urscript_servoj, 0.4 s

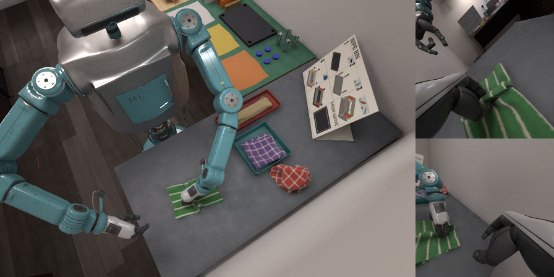R joints 73 66 -90 100 99 -26 5, 498 -237 922, -9 42 -90, 92 38 9, 17, tips 15 24 124, 15 69 125, 7 43 74. L joints 64 7 -89 54 99 -45 -60, 483 -38 775, 0 -1 -100, 2 100 -1, 1, tips 17 -43 121, 21 -58 124, 4 -60 123. Torso joints 334. Base. Camera 719 -42 1781, -40 19 -90, 52 86 -5
servoj([1.2793, 1.1476, -1.5635, 1.7444, 1.7319, -0.4564, 0.0934]) # right
rq_move(210) # right
set_thumb([0.015, 0.024, 0.124]) # right
set_index([0.015, 0.069, 0.125]) # right
set_middle([0.007, 0.043, 0.074]) # right
servoj([1.1257, 0.1260, -1.5463, 0.9375, 1.7332, -0.7874, -1.0413]) # left
rq_move(252) # left
set_thumb([0.017, -0.043, 0.121]) # left
set_index([0.021, -0.058, 0.124]) # left
set_middle([0.004, -0.060, 0.123]) # left
set_torso([0.334])
set_base([0.000, 0.000, 0.0000])

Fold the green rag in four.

set_thumb([0.016, 0.024, 0.124]) # right
set_index([0.015, 0.070, 0.125]) # right
servoj([1.1281, 0.1299, -1.5492, 0.9486, 1.7288, -0.7861, -1.0304]) # left
rq_move(255) # left
set_thumb([0.017, -0.055, 0.117]) # left
set_index([0.020, -0.047, 0.120]) # left
set_middle([0.004, -0.053, 0.122]) # left
set_base([0.000, 0.000, -0.0001])
